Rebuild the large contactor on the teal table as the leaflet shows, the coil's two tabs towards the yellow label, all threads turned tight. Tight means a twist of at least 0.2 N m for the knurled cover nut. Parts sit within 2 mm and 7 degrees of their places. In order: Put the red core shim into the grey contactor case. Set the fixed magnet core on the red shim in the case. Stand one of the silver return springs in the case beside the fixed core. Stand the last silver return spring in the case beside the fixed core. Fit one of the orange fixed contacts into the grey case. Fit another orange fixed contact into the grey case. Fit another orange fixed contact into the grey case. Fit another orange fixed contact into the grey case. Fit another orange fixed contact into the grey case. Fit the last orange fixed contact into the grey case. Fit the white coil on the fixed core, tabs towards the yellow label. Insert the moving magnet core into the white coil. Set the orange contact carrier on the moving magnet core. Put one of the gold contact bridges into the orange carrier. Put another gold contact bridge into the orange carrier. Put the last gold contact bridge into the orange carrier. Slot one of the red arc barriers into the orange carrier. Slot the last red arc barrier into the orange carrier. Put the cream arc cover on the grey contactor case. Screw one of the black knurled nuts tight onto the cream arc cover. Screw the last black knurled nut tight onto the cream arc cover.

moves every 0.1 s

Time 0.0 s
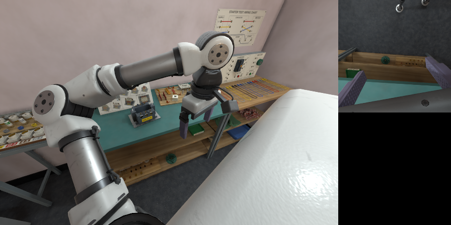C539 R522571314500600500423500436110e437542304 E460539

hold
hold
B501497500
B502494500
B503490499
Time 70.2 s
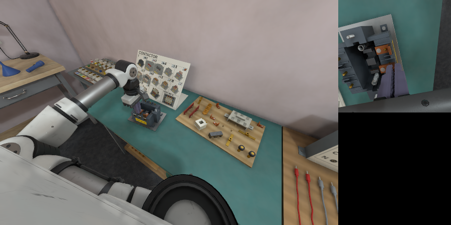C547 R459610353501600500458500409003e420564272 E520547

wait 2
R500500500
R501502500
R501503500
hold
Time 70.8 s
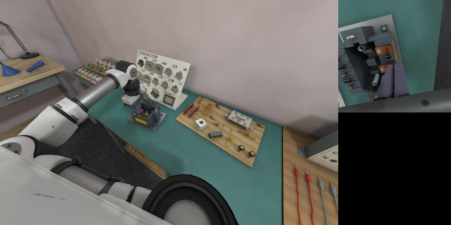C547 R459610353501600500457500410003e420564272 E520547

R500502500
R500502500
R500503500
R500504500
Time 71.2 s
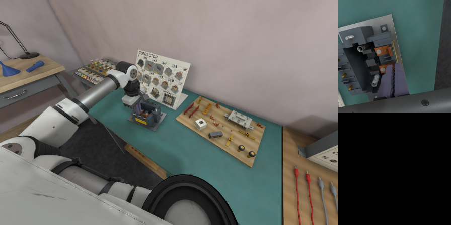C547 R459611353501600500457500410003e420565272 E520547

R500505500
R500505500
R500504500
R500503500
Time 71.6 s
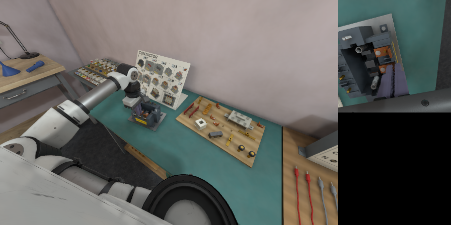C547 R459613353501600500457500410003e420566272 E520547

R500502500
hold
hold
R500501500501500500513
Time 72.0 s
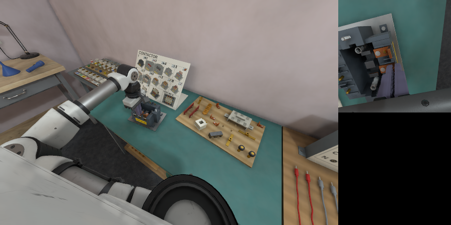C547 R459614353501600500457500410003e420566272 E520547

hold
R500501500500500500500
hold
R500500500
hold
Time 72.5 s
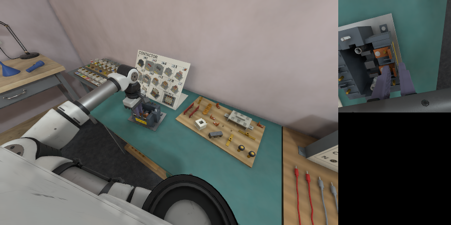C547 R459614353501600500457501410016e420566272 E520547

R500498500
R500492500500499500500
R502485500500498500500
R510485499500496500500
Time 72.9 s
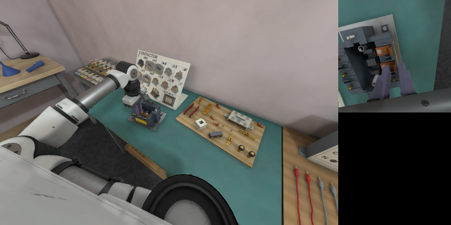C547 R460610353501600500459501409016e420564272 E520547

R521489499500493500500e504494509
R534494499500490500500e506495515
R544497499500488500500
R551499498500487500500
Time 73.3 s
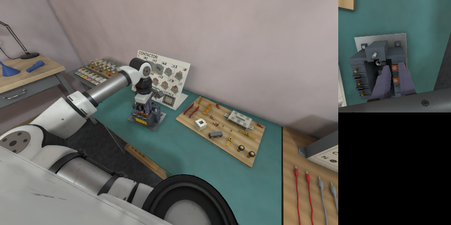C547 R475608352500600500474500404016e423562278 E520547

R554500497500487500500
R556501497500487500500
R556502497500487499500
R556503498500487499500
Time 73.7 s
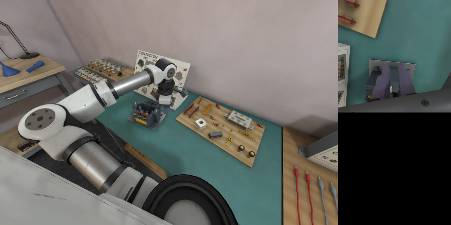C547 R499608351500600500493500400016e430557290 E520547

R555504498500487499500
R556504498500488500500
R556505497500488500500
R556506497500488499500
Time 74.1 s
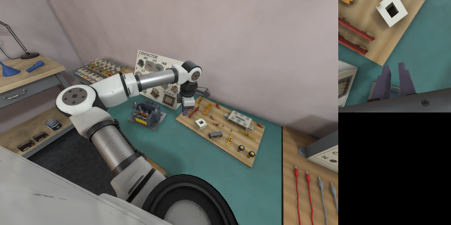C547 R523610349500600500511500401016e442554305 E520547

R555506498500488499500
R555507498500487500500
R555508498500487500500
R554509498500487499500
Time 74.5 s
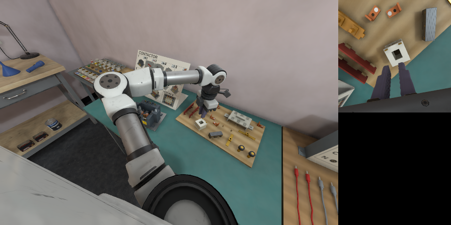C547 R547614348500600499529500404016e459552318 E520547

R552510498500488499500
R548512498501488500500
R542515498501489500500
R532517498500490500500
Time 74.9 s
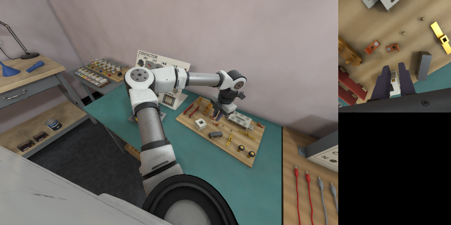C547 R566619347500600500545500411016e477552327 E520547

R523518499500492499500
R513517500500495499500
R505514500
R501508500500499500500
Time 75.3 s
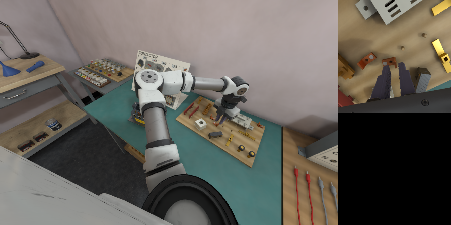C547 R571626347500600499551499414016e483555329 E520547

hold
hold
R499500500
R499501500
R500504500
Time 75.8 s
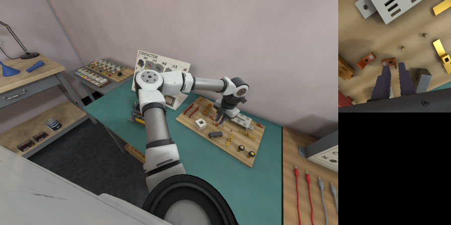C547 R571626347500600499551499414016e483556330 E520547

R501508499501500499500
R501510499
R500510500
R500509500
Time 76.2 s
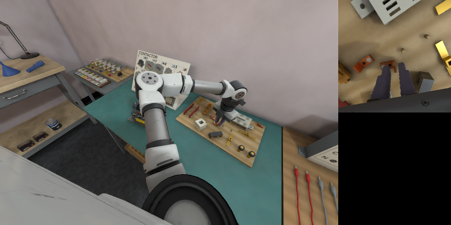C547 R571630347501600500551500414016e483557330 E520547

R500507500
hold
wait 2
R500500500500500500484
hold
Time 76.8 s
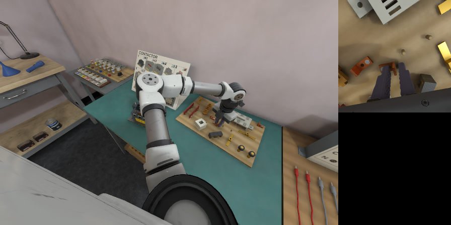C547 R571632347501600500551500414016e483558330 E520547

hold
hold
hold
hold
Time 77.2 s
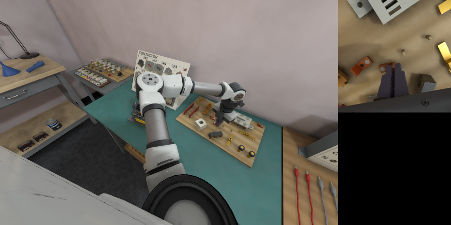C547 R571632347501600500551500414003e483558330 E520547

R500495500
R500486500
R500477500
R500471500500501500500
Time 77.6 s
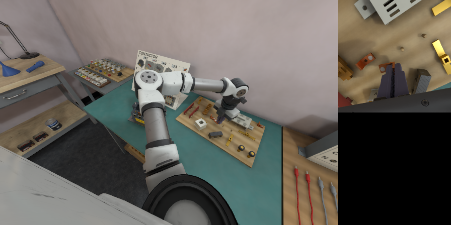C547 R571625347501600500551500414003e483556329 E520547

R494471501500503500500
R484474502500506501500
R472479502500509500500
R461482503499511500500
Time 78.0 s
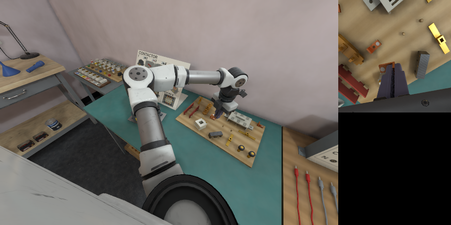C547 R562614348501600501542500409003e476551326 E520547

R452485504499511500500
R448488504500511501500
R447490504500512501500
R447492504500512500500
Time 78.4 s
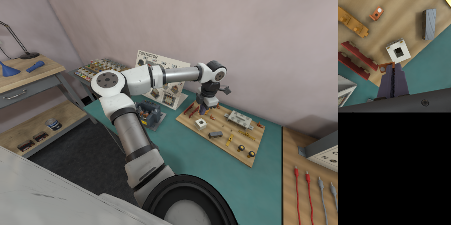C547 R540609350501600500525500403003e458550317 E520547

R446493504500511500500
R446494504500511501500
R446494504499511501500
R446495504499511500500
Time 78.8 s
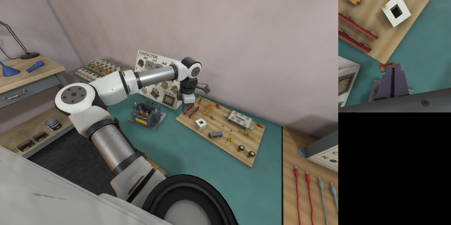C547 R517607351501600500509500400003e442552305 E520547

R446495504500511500500
R446496504500511501500
R446497504500512501500
R446497505500512500500
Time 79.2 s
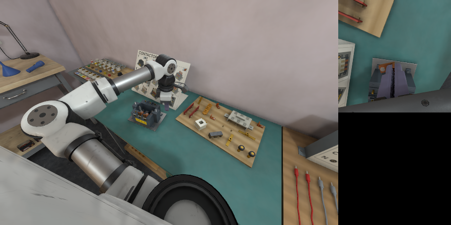C547 R494605353501600500492500400003e431556292 E520547

R445497504500511500500
R446498504500511501500
R447499504500512501500
R448500505500512501500
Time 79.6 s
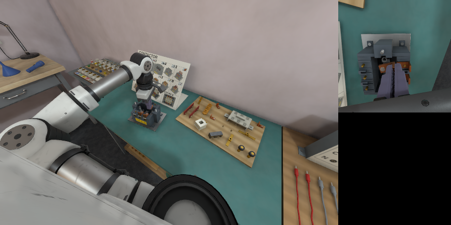C547 R471604355501600500476500403003e424560281 E520547

R451501504500511500500
R457502503500510500500
R466504503500509501500
R475507502500509501500
